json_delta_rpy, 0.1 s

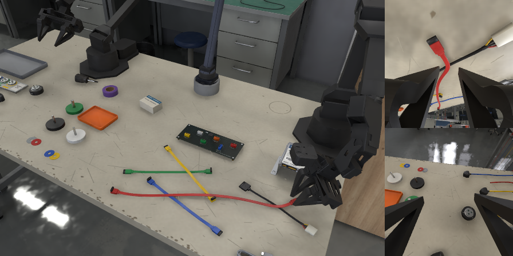R 287 -476 202, 79 4 -61, 14 -98 11, 66. L 396 448 44, 23 -46 -86, 88 47 -2, 25. Camera 948 469 659, -68 -38 -63, -49 87 1

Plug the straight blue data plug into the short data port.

{"left": {"position": {"x": 13.5, "y": -8.3, "z": 14.4}, "rotation": {"roll": -0.1, "pitch": -1.2, "yaw": -3.7}}}
